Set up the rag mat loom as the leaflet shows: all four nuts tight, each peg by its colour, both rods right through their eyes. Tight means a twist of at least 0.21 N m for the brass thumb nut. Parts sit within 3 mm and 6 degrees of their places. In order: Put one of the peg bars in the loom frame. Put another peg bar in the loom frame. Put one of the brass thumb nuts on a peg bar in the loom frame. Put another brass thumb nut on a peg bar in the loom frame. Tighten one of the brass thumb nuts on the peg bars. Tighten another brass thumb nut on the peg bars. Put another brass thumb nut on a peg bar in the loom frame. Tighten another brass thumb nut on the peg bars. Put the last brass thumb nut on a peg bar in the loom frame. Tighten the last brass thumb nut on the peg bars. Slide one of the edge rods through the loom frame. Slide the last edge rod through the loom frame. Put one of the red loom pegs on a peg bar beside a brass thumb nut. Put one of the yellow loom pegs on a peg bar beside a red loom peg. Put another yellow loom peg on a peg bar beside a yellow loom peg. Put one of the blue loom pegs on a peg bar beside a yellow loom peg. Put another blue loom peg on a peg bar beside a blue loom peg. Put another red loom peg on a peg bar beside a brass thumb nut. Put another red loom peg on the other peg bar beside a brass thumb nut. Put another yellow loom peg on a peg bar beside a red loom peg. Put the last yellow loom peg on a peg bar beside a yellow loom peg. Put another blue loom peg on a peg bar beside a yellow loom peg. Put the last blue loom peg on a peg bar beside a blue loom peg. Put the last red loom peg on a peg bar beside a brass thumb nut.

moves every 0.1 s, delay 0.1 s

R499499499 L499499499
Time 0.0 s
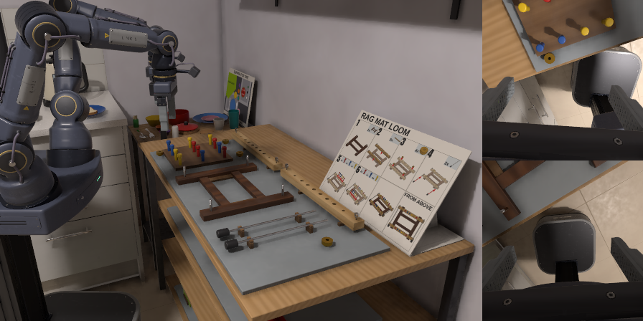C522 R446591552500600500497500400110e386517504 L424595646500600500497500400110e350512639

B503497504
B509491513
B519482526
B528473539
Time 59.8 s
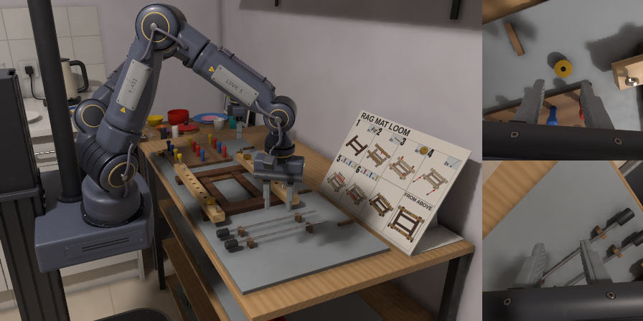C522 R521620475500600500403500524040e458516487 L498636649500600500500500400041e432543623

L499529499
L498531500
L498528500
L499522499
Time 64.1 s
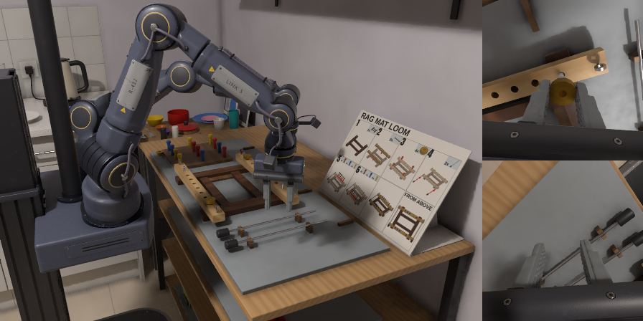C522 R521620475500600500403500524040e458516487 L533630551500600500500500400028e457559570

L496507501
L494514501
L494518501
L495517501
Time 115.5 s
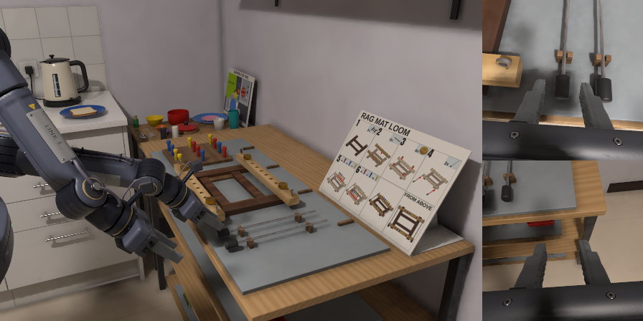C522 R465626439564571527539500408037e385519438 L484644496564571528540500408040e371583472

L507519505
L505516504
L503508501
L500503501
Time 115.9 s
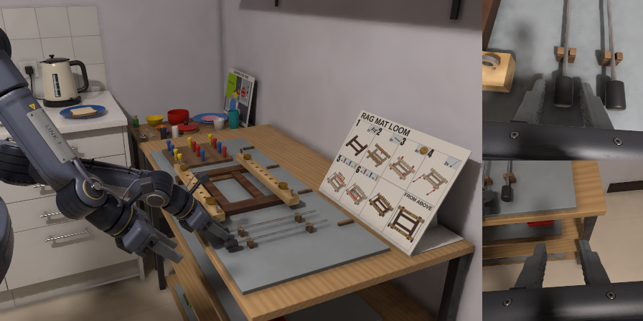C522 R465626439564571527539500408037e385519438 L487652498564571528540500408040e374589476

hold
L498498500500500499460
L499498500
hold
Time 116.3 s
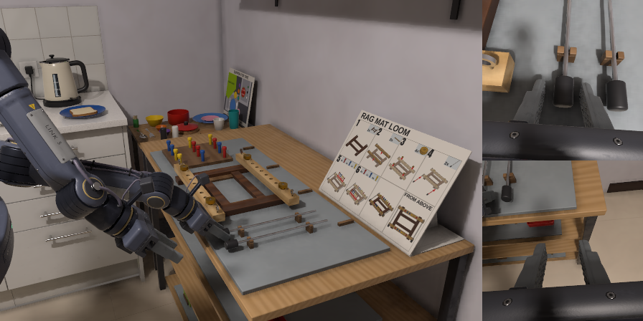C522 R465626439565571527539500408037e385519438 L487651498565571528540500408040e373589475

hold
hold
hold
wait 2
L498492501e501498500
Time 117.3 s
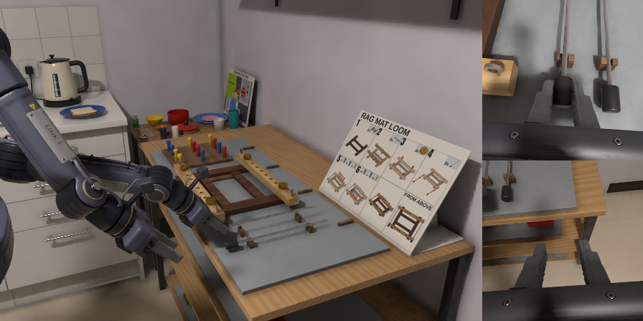C522 R465625439564571527539500408037e385519438 L487643498565571528539500408021e372582474

L464478523
L453488530
L450497533500499500500
L451501533
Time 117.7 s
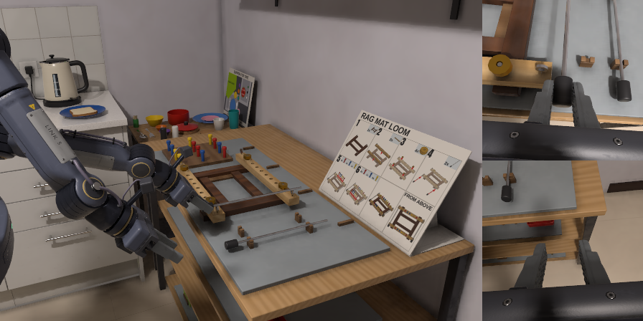C522 R465625439565571527539500408037e384519438 L472635508565571527539500408021e363562471

L451501533
L450500533
L450500533
L450500533
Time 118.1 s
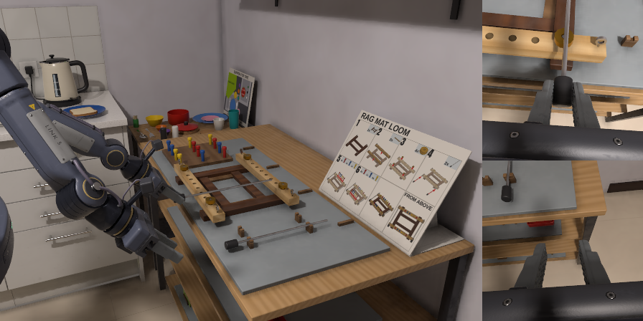C522 R465626439564571527539500408037e385519438 L451636522565571527539500408021e358539487

L451500533
L450500533
L451500532
L452500532
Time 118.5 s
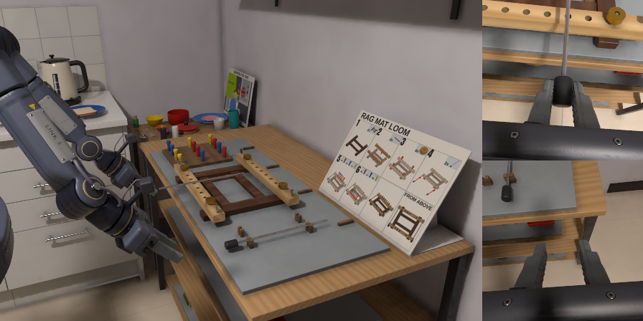C522 R465626439564571527539500408037e385519438 L430636536565571527539500408021e353525513

L451500532
L452500532
L450500532
L450500532
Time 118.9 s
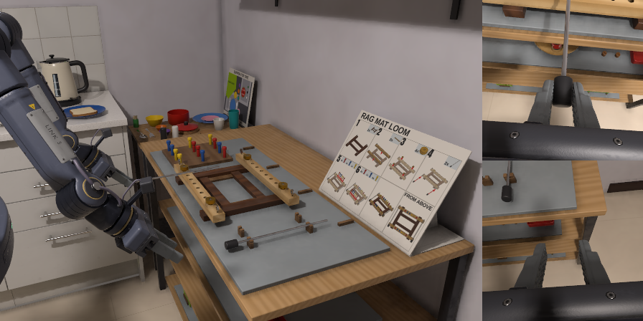C522 R465626439564571527539500408037e385519438 L410636550565571527539500408021e345520533

L450499532
L452500532
L451501533
L455502530
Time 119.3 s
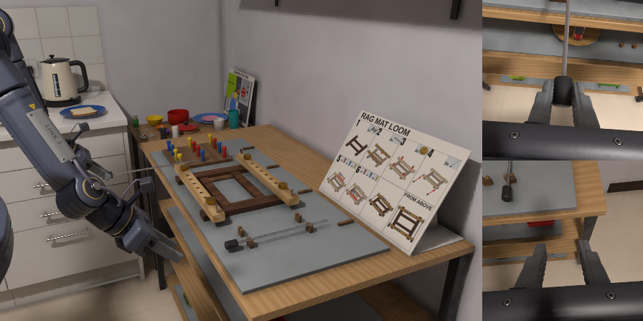C522 R465625439565571527539500408037e385519438 L389636564565571527539499408021e332518550

L459505527
L475511517
L490516507
L498512501501500500500
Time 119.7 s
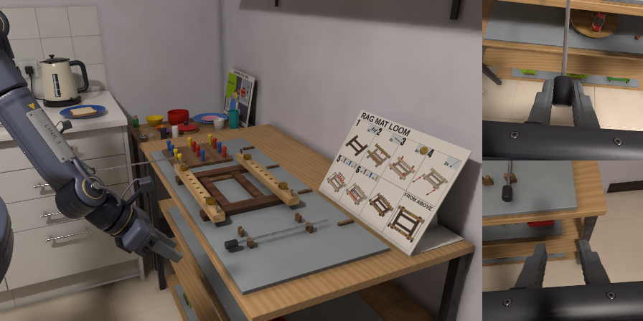C522 R465625439565571527539500408037e385519438 L375640574565571527539499408021e329521560

hold
hold
hold
L500499500
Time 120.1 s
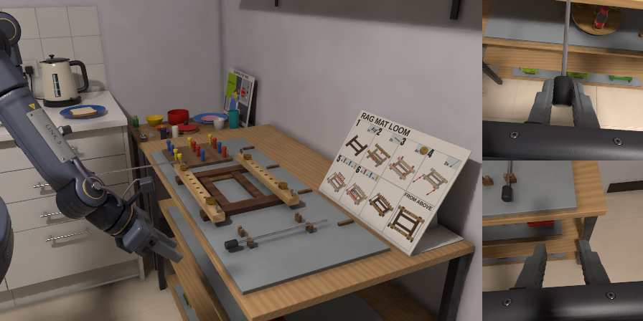C522 R465625439565571527539500408037e385519438 L375642574565571528539500408021e331523560

hold
R502501505
R507504516
R515508529
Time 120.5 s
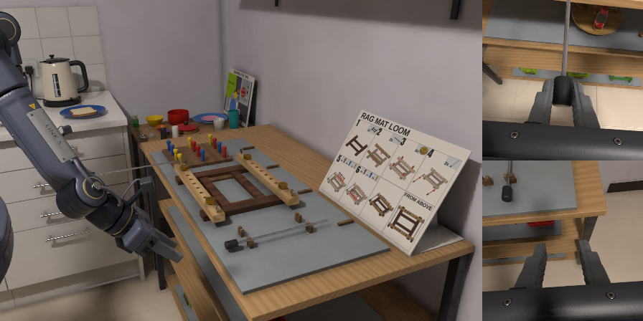C522 R466626440565571527539500408037e386520440 L375642574565571528539500408021e331523560

R522512541
R525515550e516521538
R526515553e515523538
R526514553500499499500e514524532
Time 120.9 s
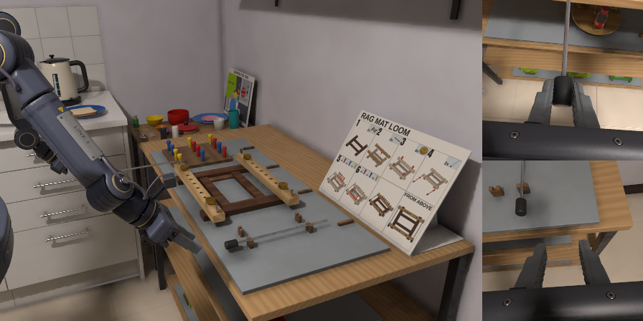C522 R476632459564572527539500408037e392529454 L375642574565571528539500408021e331522561

R525514549e514524525
R521512542e512521517
R515507529e509515510
R509503517
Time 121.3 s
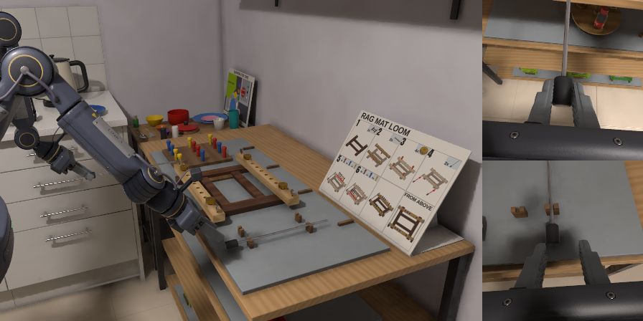C522 R486638479564571527540500408037e397537462 L375642574565571528539500408021e331523560

R503500506
hold
hold
hold
hold
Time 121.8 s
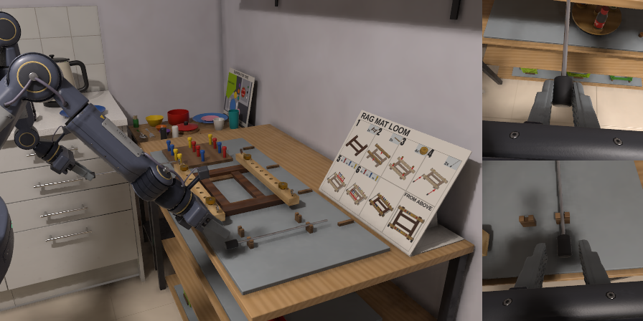C522 R488638482565571527540500408037e398538463 L375642574565571528539500408021e331523560

hold
R499500498
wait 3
R503507501
R506516502
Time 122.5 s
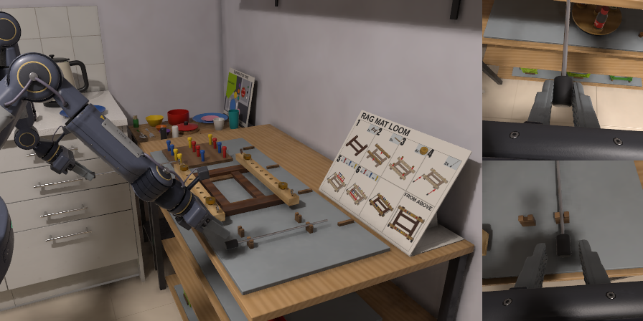C522 R488639481565571528540500408037e399539463 L375642574565571528539500408021e331523560

R508522503
R508521503
R508519503
R506515502
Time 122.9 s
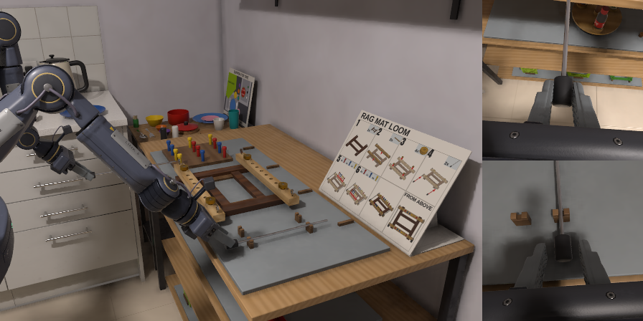C522 R492648483565571527540500408037e403547468 L375642574565571528539500408021e331522560

R503509501
hold
hold
R499499499500500500463
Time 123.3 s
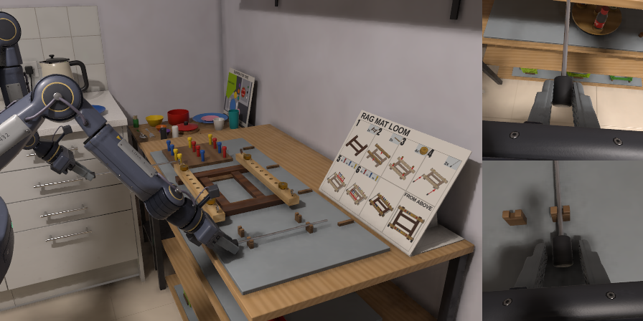C522 R493651483565571527540499408037e404550468 L375642574565571528539500408021e331522560

hold
hold
hold
hold
hold
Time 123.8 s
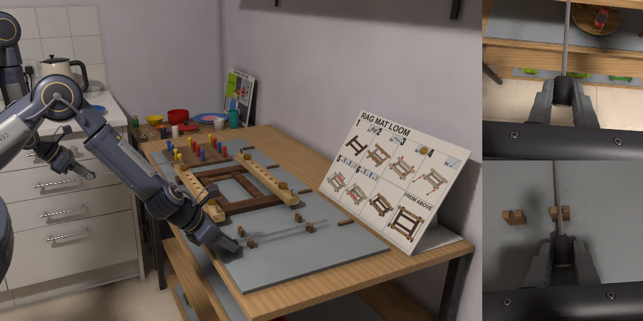C522 R493651483565571527539499408021e404550468 L375642574565571528539500408021e331523560

hold
R499499500
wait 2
R499492499
R498484499e496488493
R490476499
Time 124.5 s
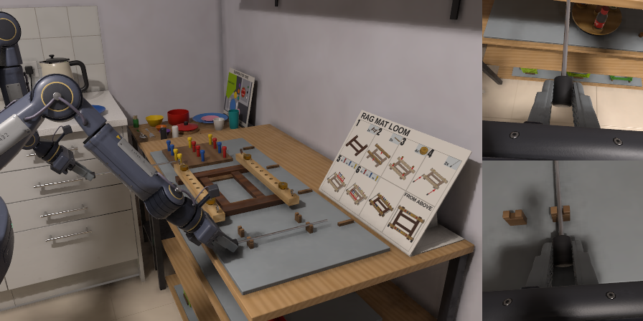C522 R493649483565571527539500408021e403547467 L375642574565571528539500408021e331522560

R479475498
R462483496
R448493495
R442498494e460491533 L499499500500500499500
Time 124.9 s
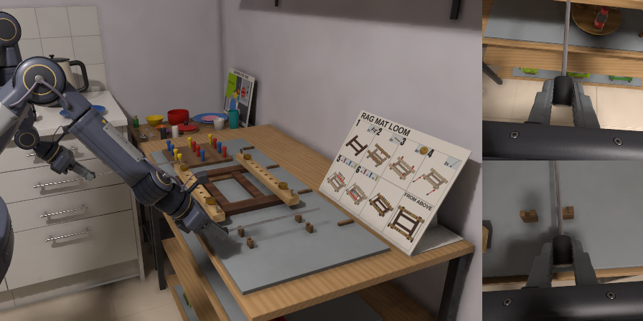C522 R481641483564571528540500408021e392538472 L375642574565571528539500408021e331522560

R442500494e461494530
R442500494e462495525
R442500494e462496521
R441500493501500500500e460498519
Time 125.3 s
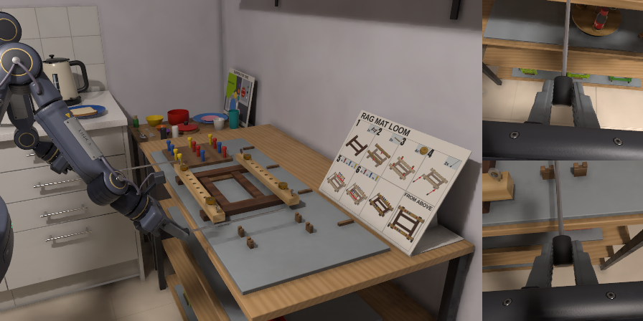C522 R456641481565571527539500408021e374535483 L375642574565570528539500408021e331523561

R442501494e461500517
R442501494e459500515
R443500495e456501514
R446500502e450502512
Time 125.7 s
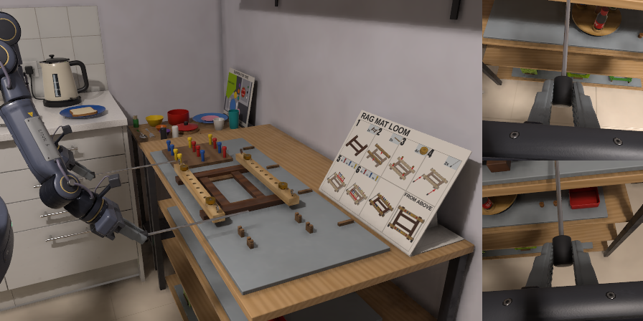C522 R431641479565571528539500408021e356535490 L375642574565570528539500408021e331523561

R453500511
R467501515
R480501515
R491500509
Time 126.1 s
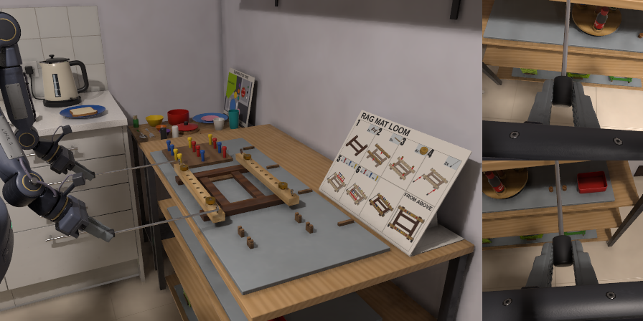C522 R414642483565571528539500408021e337536492 L375642574565570528539500408021e331523561

hold
hold
R500500499
hold
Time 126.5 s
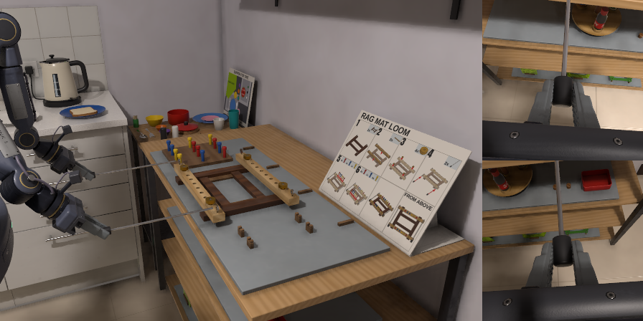C522 R413642485564571528539500408021e336536492 L375642574565570528539500408021e331523561

R502500500 L502499499
R504500501 L504499499
R505500501 L505499499
R504500501 L505499499
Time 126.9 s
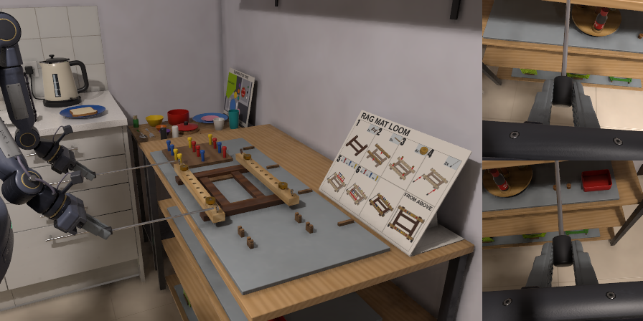C522 R414642486564571528540500408021e338536492 L376642574565570528539500408021e332523560

R504500501 L505499500
R505500501 L504499501
R505499501 L504499501
R504499501 L504499501
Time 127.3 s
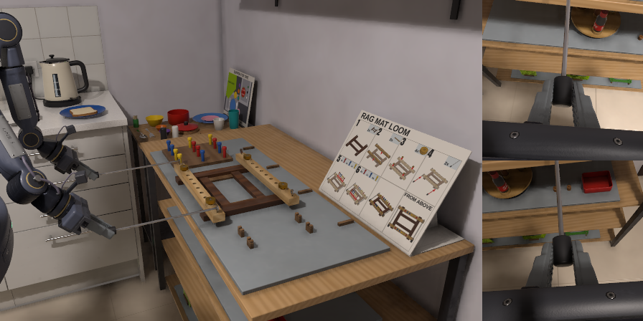C522 R416642487565571528539500408021e340536492 L378642575565570528539500408021e332523560

R502499500
hold
hold
hold
hold
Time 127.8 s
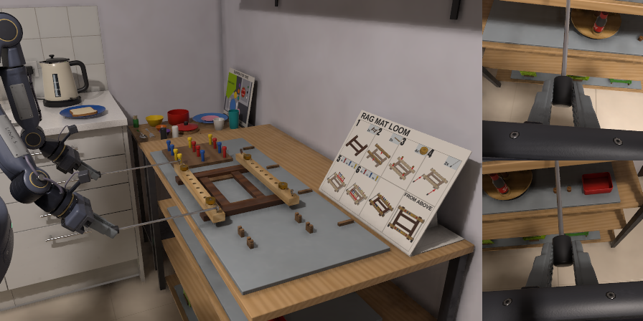C522 R417642487565571528540500408021e340536492 L379642575565570528539500408021e333523560

L500499498
L501499497
hold
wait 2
R509499503 L509498503
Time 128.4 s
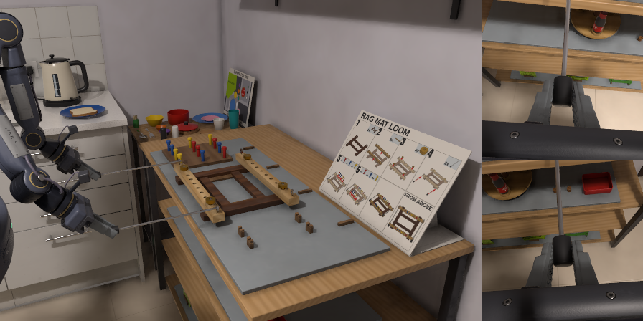C522 R417642487565571528540500408021e340536492 L379642575565570528539500408021e333523560

R520499508 L519498508
R528499511e519502502 L527499511
R530499512e521503502 L530499512
R530499513e523501499 L531499513
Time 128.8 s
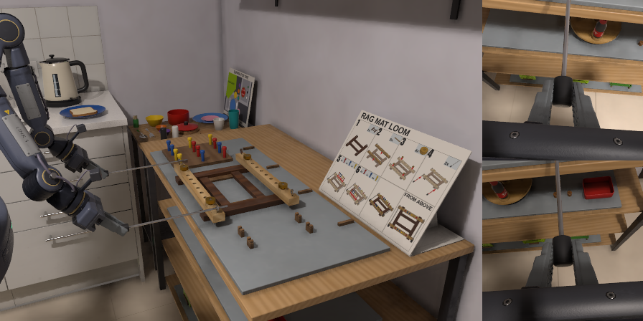C522 R426642491564571528539500408021e349536492 L389642579565570528539500408021e336524559

R532499513 L532498513
R532499513 L532498513
R531498513 L531498513
R532498513 L532499514
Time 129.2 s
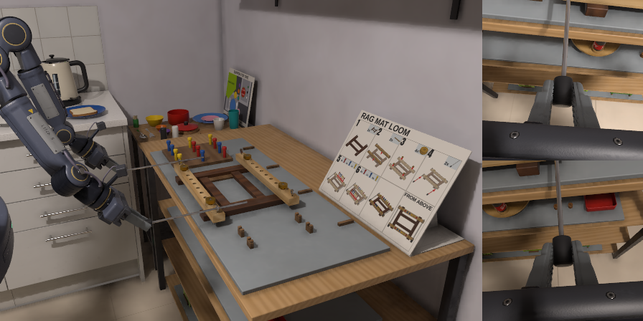C522 R440642497564571528540500408021e360536490 L402642585565570528539500408020e341527559

R532499513 L532498514
R532499513 L531498513
R532498513 L532498513
R532498513 L532499514
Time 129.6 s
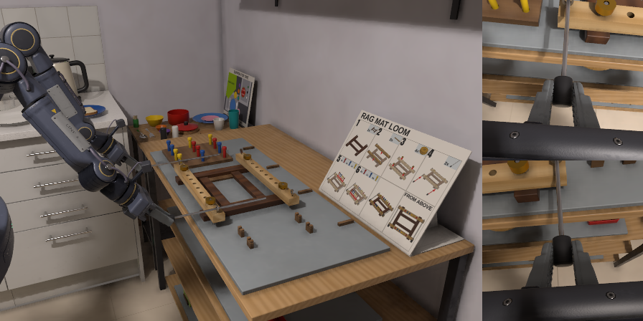C522 R454642503564571528539500408021e371537487 L417642591565571528539500408020e347531560

R530498513 L530499513
R525498511 L525498510
R518499507 L518498507
R509498503 L509498503
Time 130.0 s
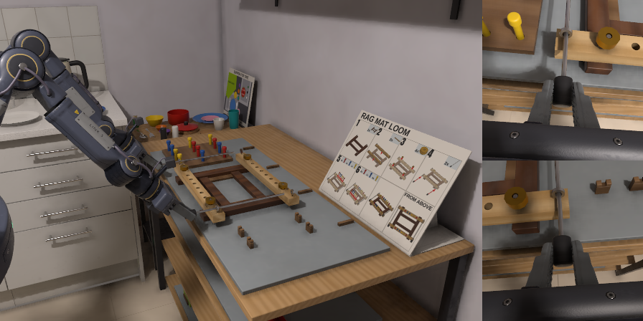C522 R467642508564571528539500408021e381539483 L429642596565571528539500408020e351536562

L502498501
hold
hold
R502500500 L501499500
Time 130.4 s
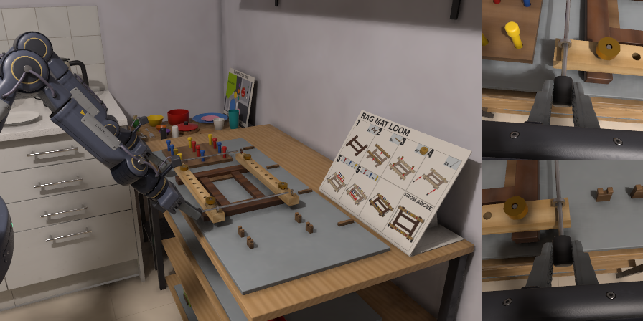C522 R468642509564571528540500408021e381539483 L430642597565570528539500408020e351536562

R504500501 L504499500
R504500502 L505499500
R503499502 L504499500
R503499501 L504499501
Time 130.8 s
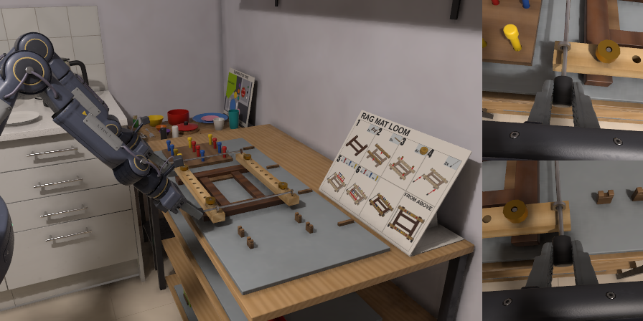C522 R470642510564571528540500408021e383540482 L432642597565570528539500408021e352537562

R504499501 L504499501
R505499501 L504498501
R504499501 L504498501
hold
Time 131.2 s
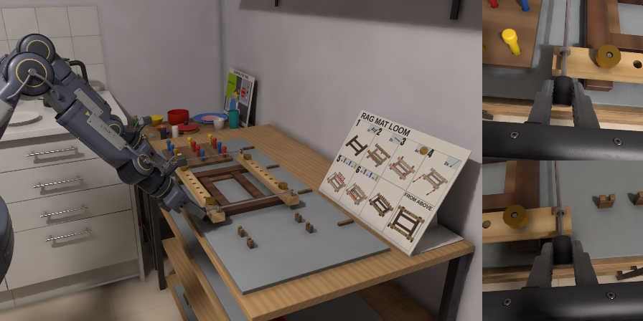C522 R472642510564571528540500408021e384541481 L434642598565570528539500408020e353538563

hold
hold
R506499502 L506499502
R513499505 L513499505
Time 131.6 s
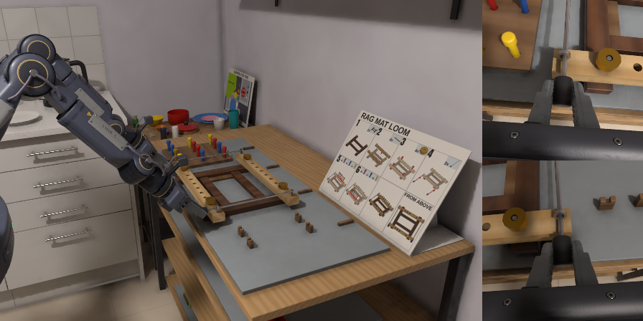C522 R472642511564571528540500408021e385541481 L435642598565570528539500408021e353538563

R515500505 L516500506
R513499505 L513499505
R509499504 L509499503
R506499502 L506499501
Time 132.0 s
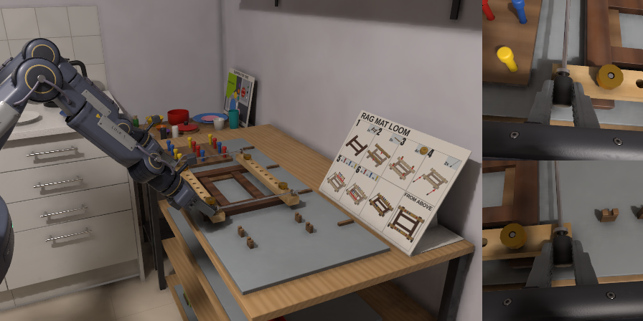C522 R479642513564571528539500408021e391543478 L441642601565570528539500408021e355542564

L504499500
hold
hold
R499499499 L499499499
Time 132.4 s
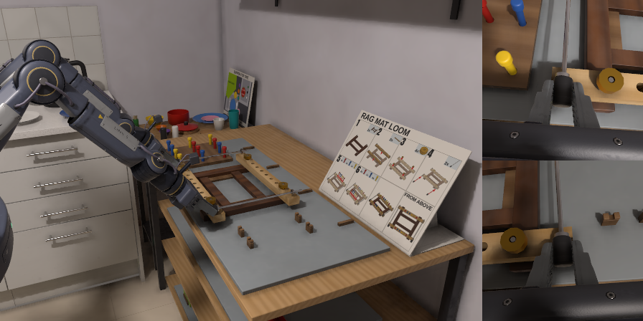C522 R479642514564571528540500408021e391543478 L441642601565571528539500408020e356542564

R496500498 L496499497
R495500497 L495499497
R496499497500501500514 L496500497500500500514
hold
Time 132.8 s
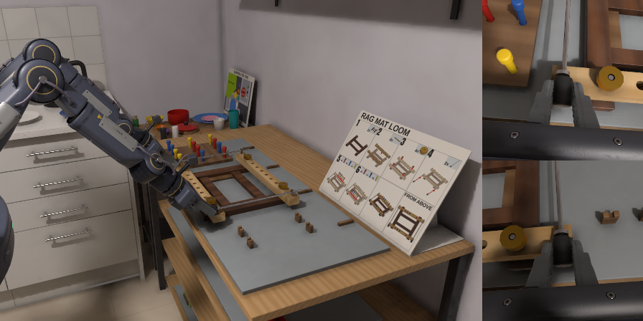C522 R478643513565571528539500408021e390543479 L440642601566570528540500408020e355541564

R499499499500500500500
hold
L499499498
hold
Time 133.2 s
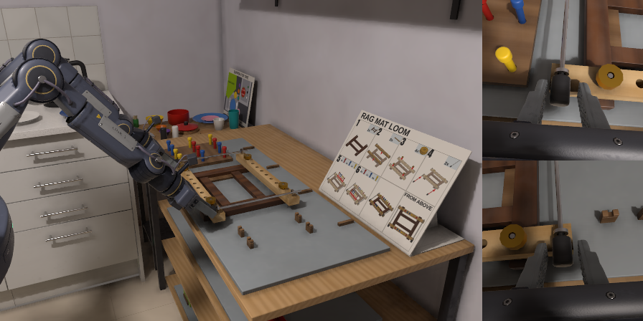C522 R478643513565571528539500408035e389543479 L440643601565570528539500408035e355541564

R498498499 L498497499
R493491497 L493490497
R487482493 L487483494500502501500
R482475482498500503500 L483481488498510505500
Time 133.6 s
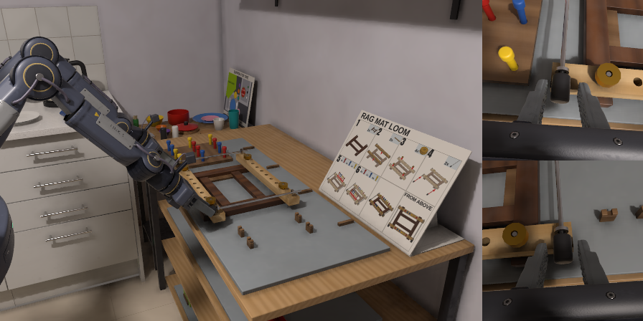C522 R475639512565571528539500408035e387539478 L438639600565571527539500408035e352538563

R479474471496500508500 L482484485497519510500
R481481458495500511500 L481487483497529515500e452510547
R484488447495500513500 L480489480498536518500
R487492442494500514500e521487420 L478492477500539519500
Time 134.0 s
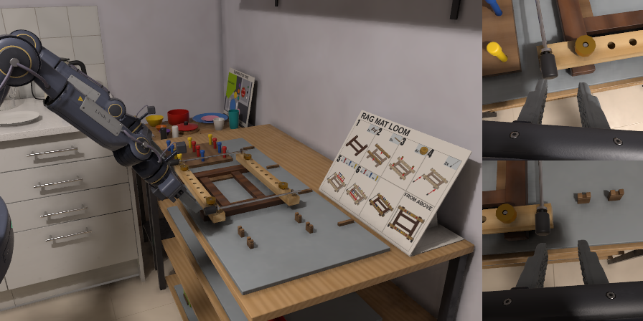C522 R467631496554581523539500408035e390526453 L430634592555584501501501400035e334539580

R488492438494500515500e515493424 L476496476503541519500
R488492437494500515500e506496436 L476498477506541519500
R486494441494499515500e499498450 L476500479508539518500
R486493441494500515500e496499459 L476500480511539517500
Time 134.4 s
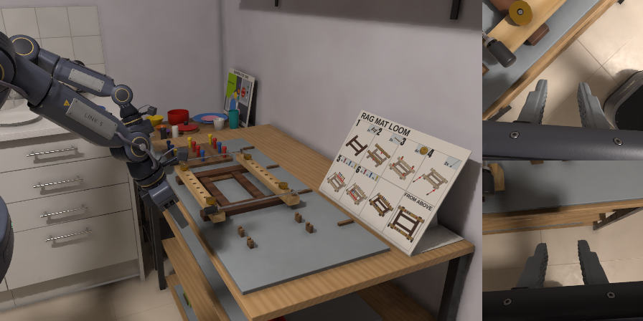C522 R462628470535592515539500408035e392523426 L419633583525596485445501417035e334543582

R487493440493500514500 L476499482513539515500
R487492440493500514500 L479498484513535512500
R486492440494500515500 L483498487512529509500
R487492444495500514500 L490499492508519505500
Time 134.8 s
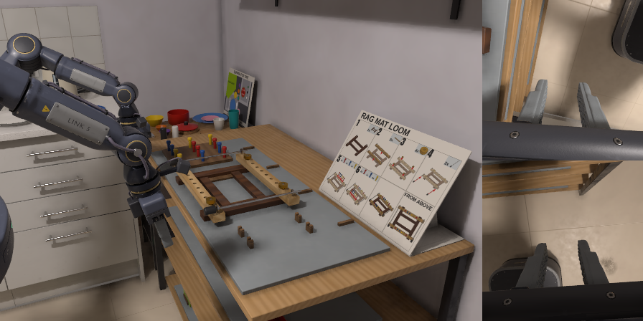C522 R456625445515599506539500408035e388522413 L411633577502600497411500455035e339540578

R489494451495500512500 L496499498
R492495462495500509500
R494496475497500506500
R496498487
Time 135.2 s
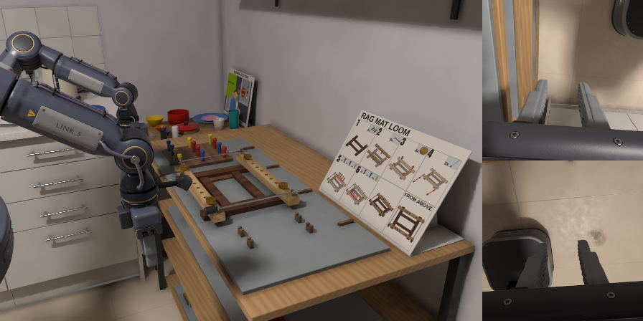C522 R452623429501600501540500408035e387523409 L410632577500600500408500461035e339539577

R498499495499500501500
hold
hold
hold
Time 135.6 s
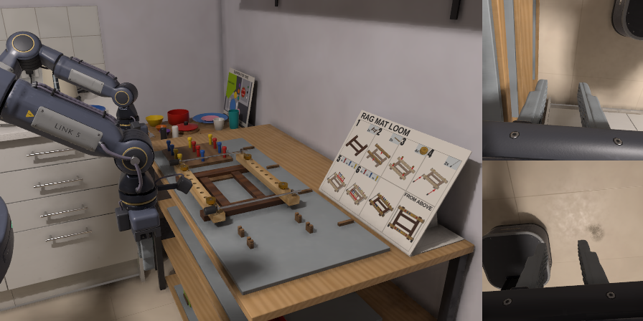C522 R452623427500600500540500408035e387523409 L410632576500600500408500461035e339540577

hold
R499499501
hold
L499500500
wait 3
B504501500
